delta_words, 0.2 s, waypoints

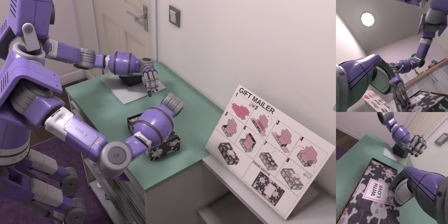R -21 937 1042, 1 100 3, -25 -3 97, 19, tips 13 29 124, 21 63 126, 4 63 125, -12 63 122. L -72 853 1169, 17 42 -89, -8 91 41, 21, tips 15 -29 125, 21 -65 125, 4 -65 126, -13 -65 122. Base. Camera 1817, 0 64 77, 100 -1 0

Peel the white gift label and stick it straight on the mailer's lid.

R left 7 up 24 near 26 tipaway 1 open 39t501480500i500520500m500519500r500520500 L right 1 down 1 near 1 tipaway 0 open 27t500513500i500487500m500487500r500487500 B500501500
